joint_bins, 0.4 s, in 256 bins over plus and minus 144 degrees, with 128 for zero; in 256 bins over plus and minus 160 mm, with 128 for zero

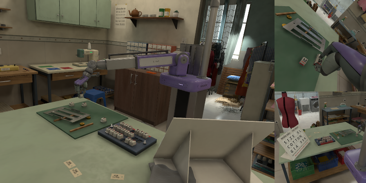R joints 35 82 198 28 -56 -52, 712 -354 93, 0 0 -100, 99 11 0, 3, tips 15 31 122, 16 65 123, 7 33 76, -8 29 69, -17 31 61. Torso joints 668. Base. Camera 1357 857 518, -68 -68 -27, -72 69 8

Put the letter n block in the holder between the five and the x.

121 128 91 125 131 135 0 128 128 128 128 128 128 128 128 128 128 128 128 128 128 128 128 128 128 128
